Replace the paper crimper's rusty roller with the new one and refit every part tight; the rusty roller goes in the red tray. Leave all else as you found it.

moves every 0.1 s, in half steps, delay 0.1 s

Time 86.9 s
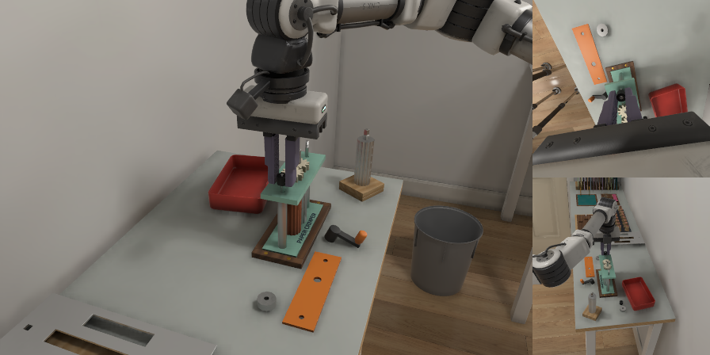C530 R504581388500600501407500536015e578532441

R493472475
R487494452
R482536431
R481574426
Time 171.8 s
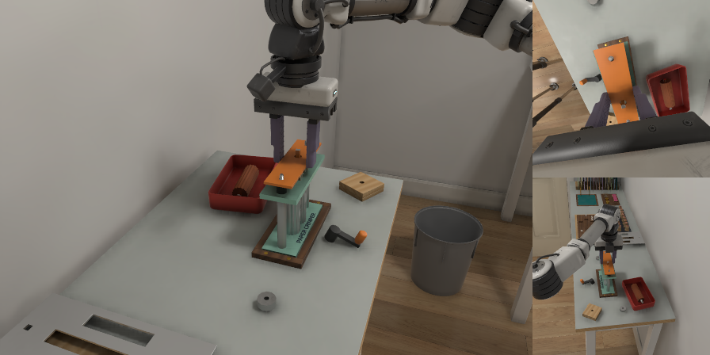C530 R509582403500600501407500536041e587532448

hold
R501502498
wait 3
R500500503
hold
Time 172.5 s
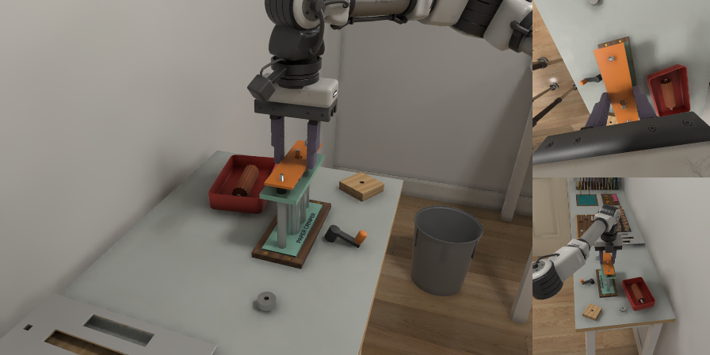C530 R509582402500600501407500536041e587532449

R499500502
R497500500
hold
R500502500
R500504500
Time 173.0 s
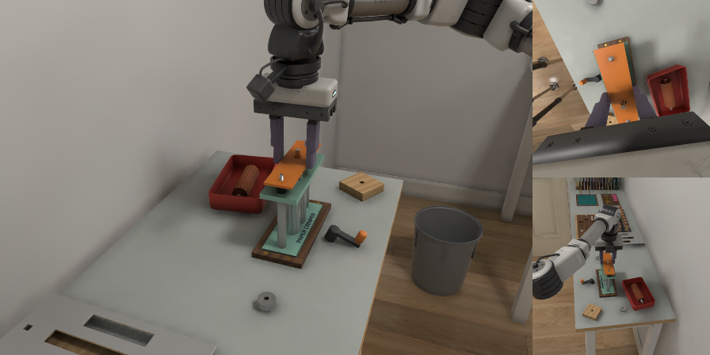C530 R509582403500600501407500536041e587532448

R500506500
hold
hold
R500502500500500500513
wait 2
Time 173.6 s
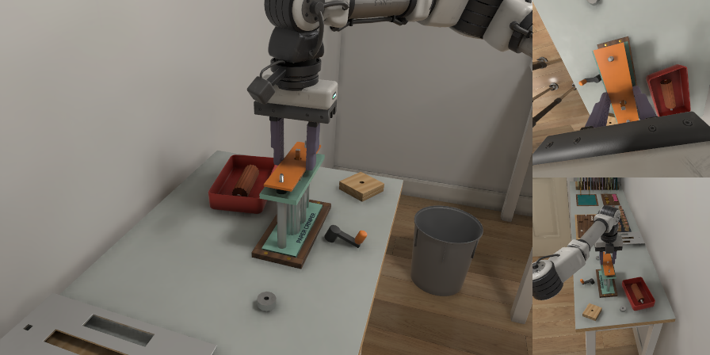C530 R509583403500600501407500536041e587532449

hold
hold
hold
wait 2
R499480494500500500481
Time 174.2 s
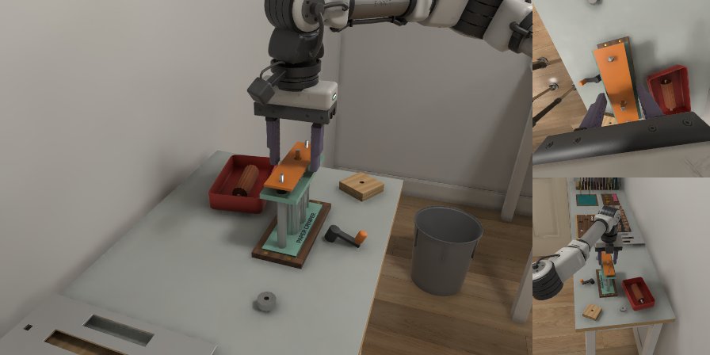C530 R509583403500600501407500536054e587533449

R495464482
R486468446
R477486414
R471508387
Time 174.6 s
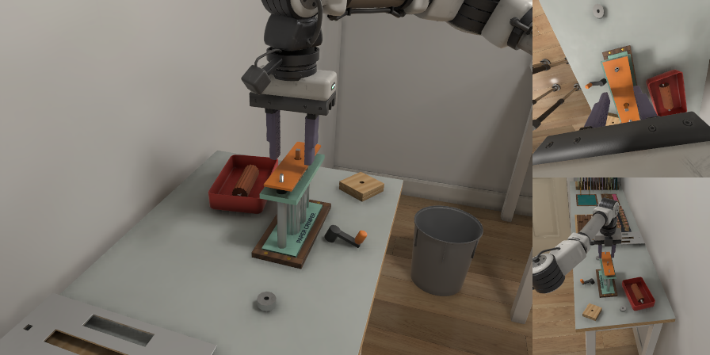C530 R506578392500600501407500536035e581529443

R469528381
R471552385
R473570396
R478590416
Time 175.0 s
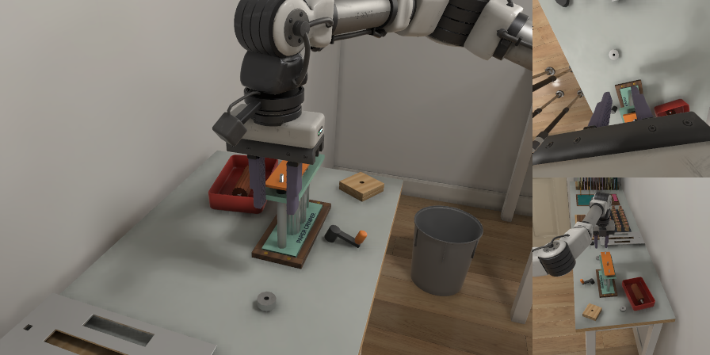C530 R501585371500600501407500536035e570531432

R484602440
R490590469
R496568488
R501536498
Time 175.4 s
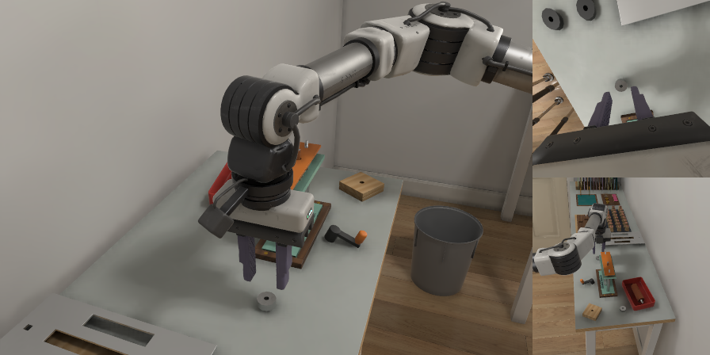C530 R498604360500600501407500536035e562541424

hold
hold
hold
hold
hold
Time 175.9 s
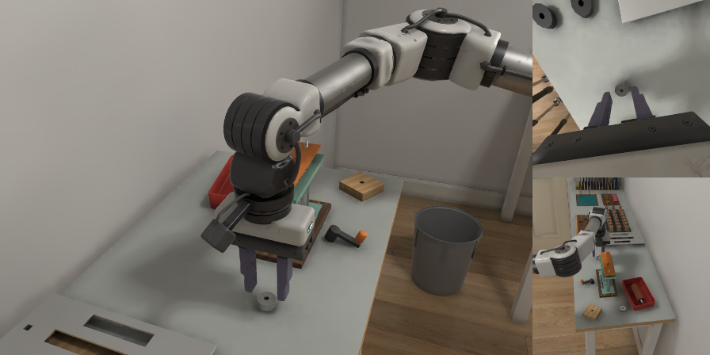C530 R498607360500600501407499536035e561543425

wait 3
R500512500
R500522500
R500528500
R500524500
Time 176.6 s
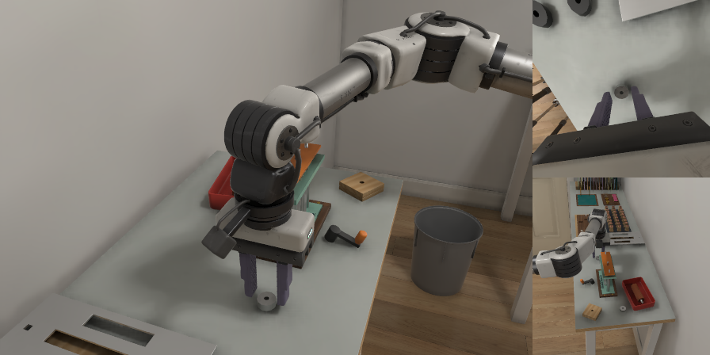C530 R498611360500600501407499536035e561544425

R500516500
hold
hold
R500500500500500500465
hold
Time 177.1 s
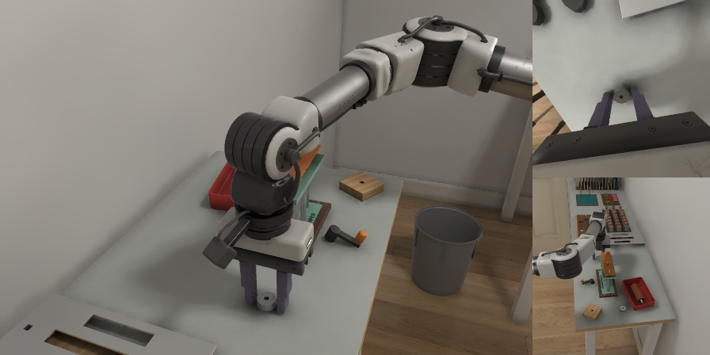C530 R498613360500600501407500536035e561546425

hold
hold
hold
hold
R500478500500498500500
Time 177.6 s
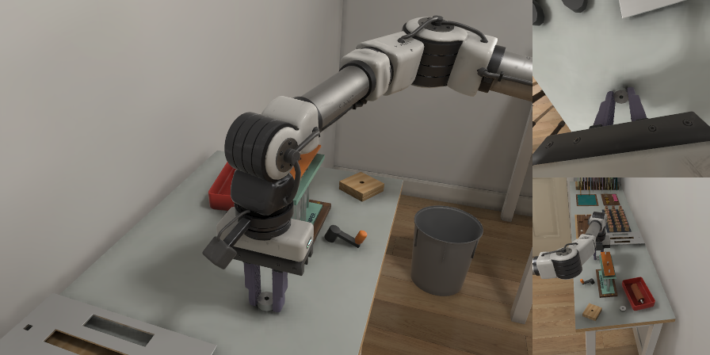C530 R498613360500600501407500536023e561546425

R500454503500492500500
R504424512500472500500
R506406523500448500500
R506404536500424500500
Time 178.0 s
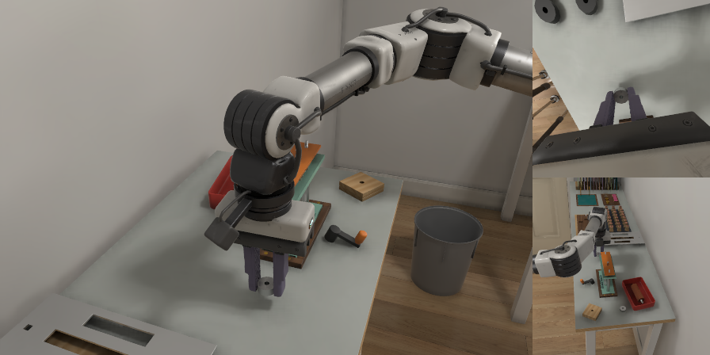C530 R498604361500600501404499528023e562542425

R507414542500406500500
R510430546500396500500
R510442546501394498500
R508452547501394498500
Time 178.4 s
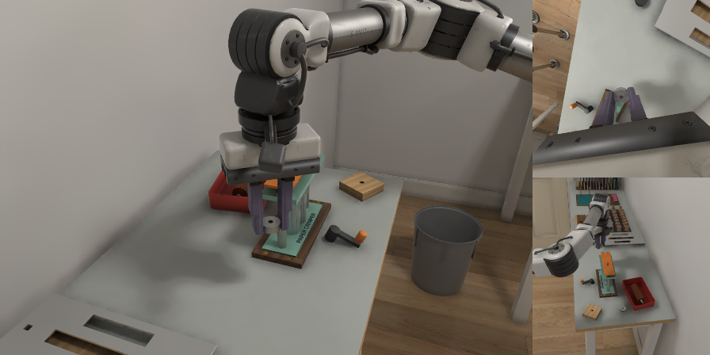C530 R500586369499600500407499464023e567536430

R508460547500394500500
R510466546500394500500
R510472546500396500500
R509482543500398500500
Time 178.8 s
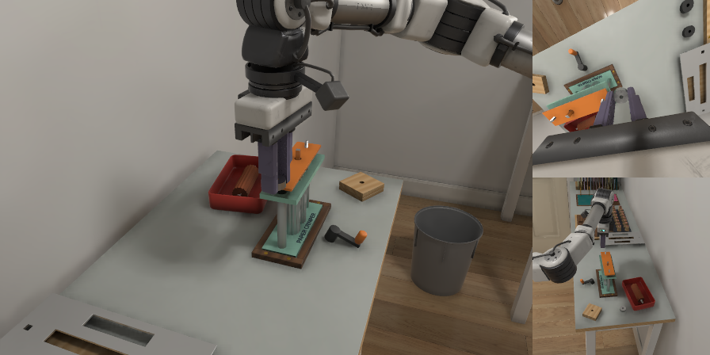C530 R502577379500600500458500409023e571536435

R507492542500404500500
R507506532502426501500
R503516519502452501500
R501516508500476500500
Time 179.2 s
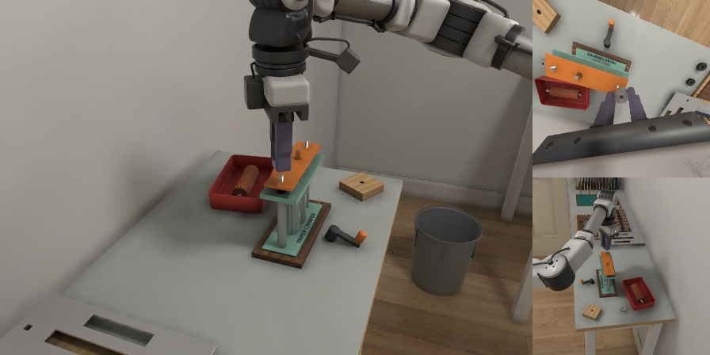C530 R504575388499600500527501404023e575540441

hold
hold
hold
hold
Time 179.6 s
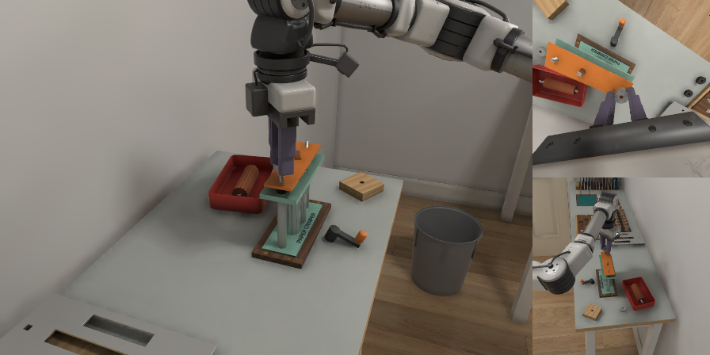C530 R504577388500600500533500406023e575540441

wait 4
R500502500
R500506500
R500510500
R500512500
R500512500
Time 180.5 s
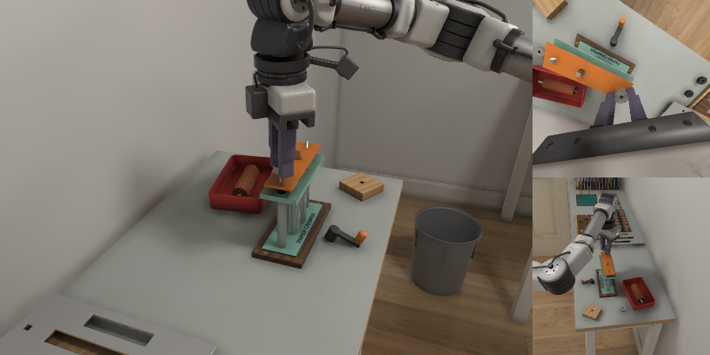C530 R504578388500600500533500406023e575541441

R500512500
R500508500
R500504500
hold
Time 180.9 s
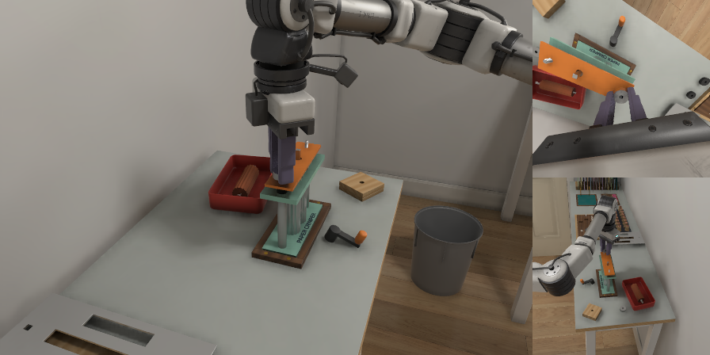C530 R504580388499600500533500406023e575542442

hold
R500502500501548498500
R500502500501596498500
R500502500500616500500
R499502502500616500500
